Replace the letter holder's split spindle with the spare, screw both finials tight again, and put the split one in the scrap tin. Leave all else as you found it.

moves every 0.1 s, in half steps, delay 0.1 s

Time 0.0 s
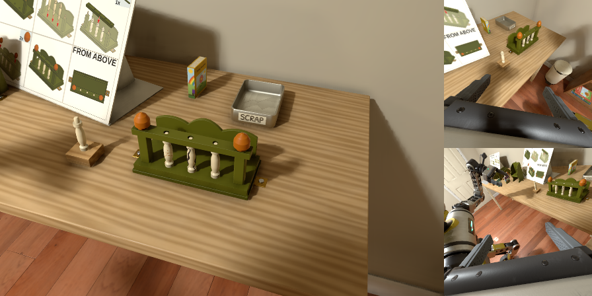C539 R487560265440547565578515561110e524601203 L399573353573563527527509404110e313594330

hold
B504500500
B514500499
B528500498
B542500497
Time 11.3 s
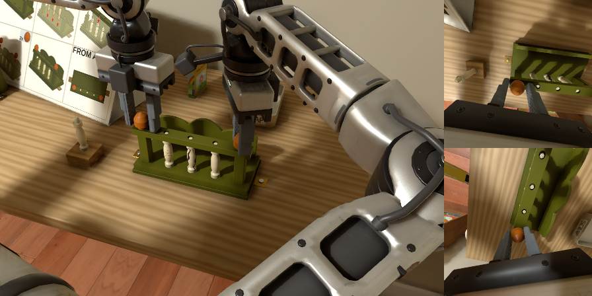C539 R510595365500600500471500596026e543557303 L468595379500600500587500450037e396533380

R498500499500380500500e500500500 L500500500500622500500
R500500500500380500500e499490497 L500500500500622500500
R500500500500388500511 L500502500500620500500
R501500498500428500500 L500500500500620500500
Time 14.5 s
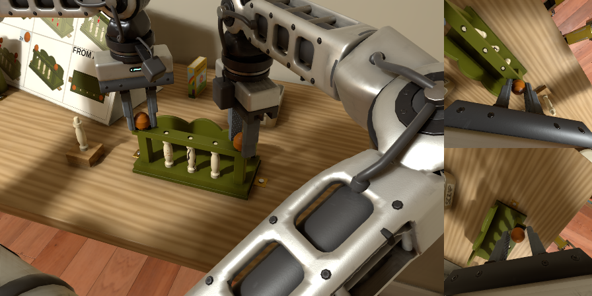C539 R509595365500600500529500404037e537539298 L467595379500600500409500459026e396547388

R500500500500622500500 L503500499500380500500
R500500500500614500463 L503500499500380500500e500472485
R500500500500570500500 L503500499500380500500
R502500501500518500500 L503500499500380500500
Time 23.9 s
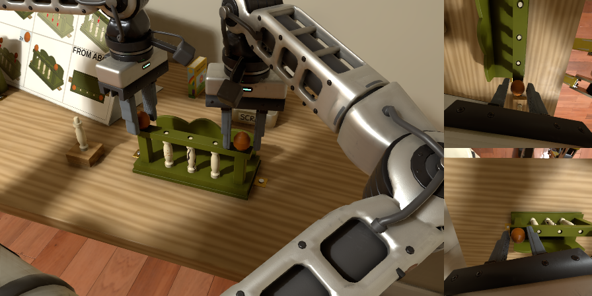C539 R509595365500600500401500513037e543558304 L468595379500600500442500419037e396543387

R500500500500616500500 L500500500500620500500
R500500500500620500500 L500500500500620500500
R500500500500620500500 L500500500500620500500e506518507
R500500500500620500500 L500500500502620501500
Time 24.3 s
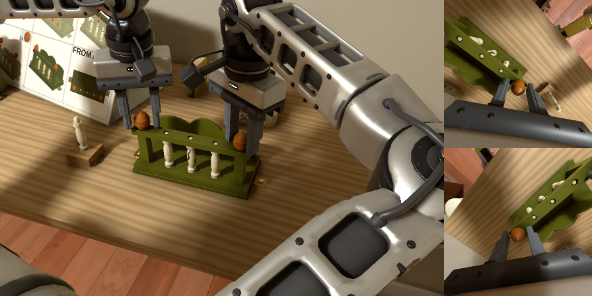C539 R509595365500600500444500583037e543555303 L468595379501600500400501494037e397549389

R500500500500620500500 L500500500500622500500
R500500500500620500500e496480494 L500502500499614502463
R500500500500620500500 L500500500500570500500
R500500500500620500500 L500500500500518500500
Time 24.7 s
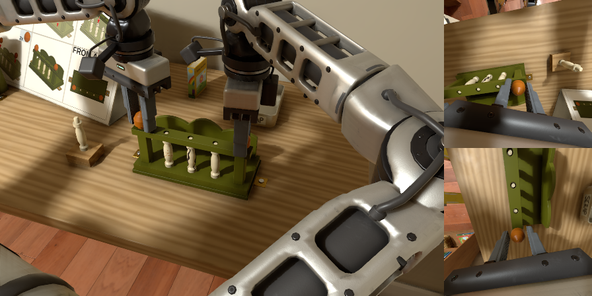C539 R510595365500600500529500596037e542552302 L468595379500600500428500570026e398553391

R500500500500622500500 L501500498500456500500
R500498500500622500500e495478491 L501500498500406500500e497478492
R498500499500620500500 L501500498500382500500
R500500500500620500500 L501500498500378500500
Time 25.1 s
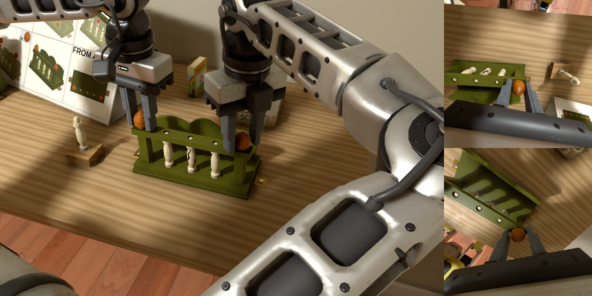C539 R509595365500600500593500538037e541548301 L468595379500600500406500535026e397552390

R500500500500620500500 L501500498500380500500
R500500500501620498500e490476492 L501500498500380500500e496476490
R501500498500620500500 L500498500500380500500
R501498498500620500500 L500498500500380500500
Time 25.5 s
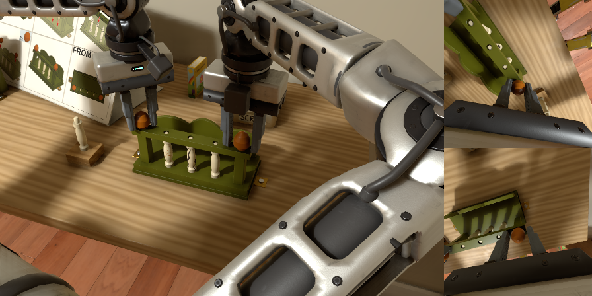C539 R509595365500600500588500452037e539544300 L468595379500600500414500449026e397547389

R500500500500620500500 L501498498500380500500e499474487
R499500502500620500500 L501498498500380500500
R500500500500620500500e485474494 L501498498500380500500
R501498498500612500464 L499498497500380500500
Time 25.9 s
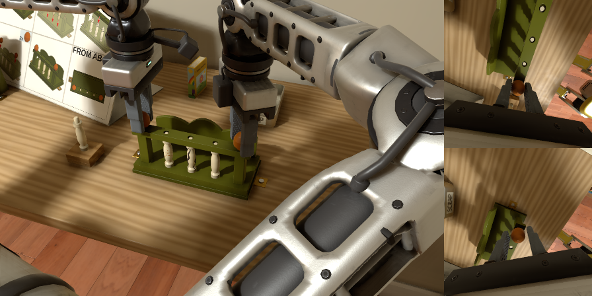C539 R509595365500600500518500402037e537540298 L468595379500600500485500401026e396542386

R500500500500572500500 L499498497500378500500e499470482
R500500500500520500500 L499498497500378500500
R500500500500454500500 L499498497500380500500
R500500500500404500500 L499498497500380500500e503470477
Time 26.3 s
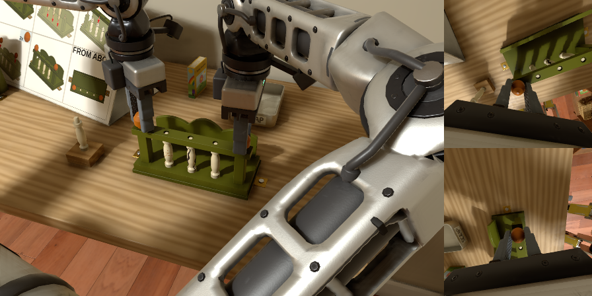C539 R509595365500600500481500402026e535536298 L468595379500600500568500427026e396536382

R500500500500384500500 L499498497500380500500
R500500500500380500500 L499498497500380500500
R500500500500380500500e511520505 L499498497500380500500e505468472
R500500500500380500500 L501498498500380500500
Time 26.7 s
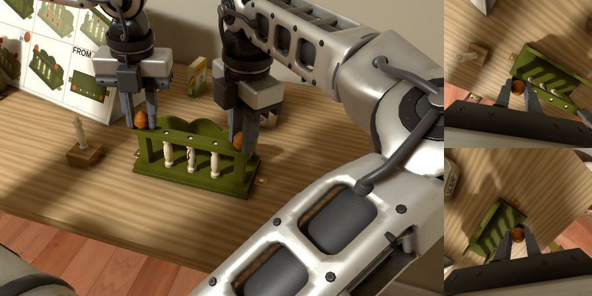C539 R509595365500600500561500421026e538541299 L468595379500600500600500506026e396530378

R500500500500380500500 L501498498500380500500
R500500500500378500500 L501498498500388500500
R500500500500378500500e507516503 L501498498500428500500
R500500500500380500500
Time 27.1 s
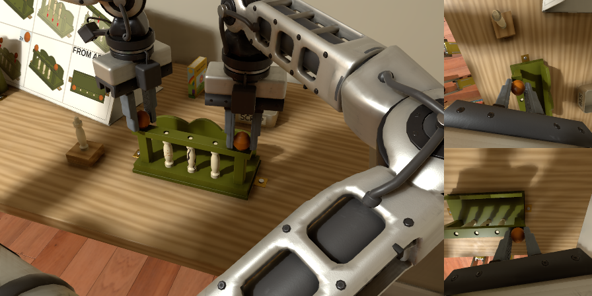C539 R509595365500600500600500509026e540547300 L468594379499600500560500580026e398523371

R500500500500380500500
R500498500500380500500
R500498500500380500500
R500498500500380500500e503512503
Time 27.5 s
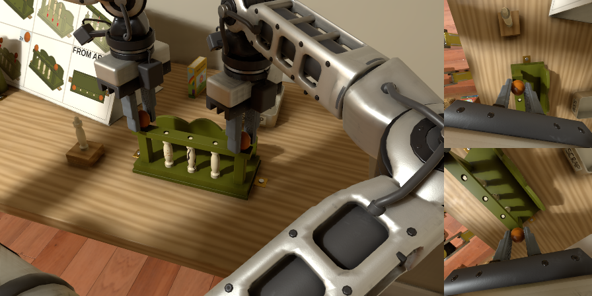C539 R509595365500600500565500576026e541550301 L468594379499600500559500581026e398523370

R500498500500380500500
R500498500500378500500
R500498500500378500500
R500498500500380500500e503512503
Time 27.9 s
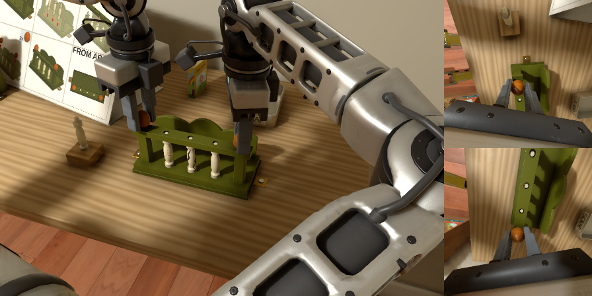C539 R509595365500600500471500596026e542554303 L468594379499600500559500581026e398523370

R500498500500380500500
R501498498500380500500
R501500498500380500500
R498498499500388500500e500508504 L501498498
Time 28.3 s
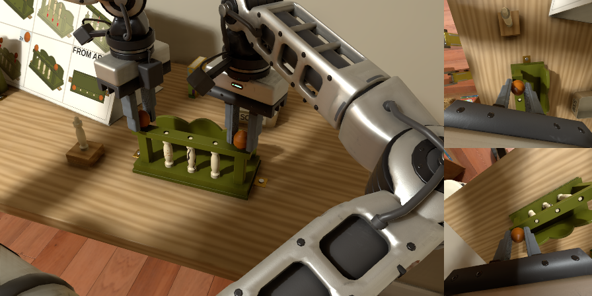C539 R510594365500600500412500548026e543556303 L468594379500600500559500581026e398523370

R500498500500428500500 L501496498
R500498500
R500500500500496500500
hold
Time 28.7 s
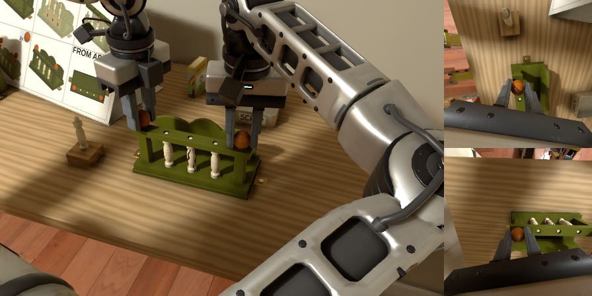C539 R509594365500600500400500507026e543558304 L468594379499600500559500581026e398523370

R501496498500502500500 L501496498
R500482496500514500500e496478494 L498482495498510499500
R499470487500532500500e495462485 L494470489498522499500
R493476454500552500500e509470463 L477476462501534498500
R491498424500568500500e525486441 L463498434500544500500
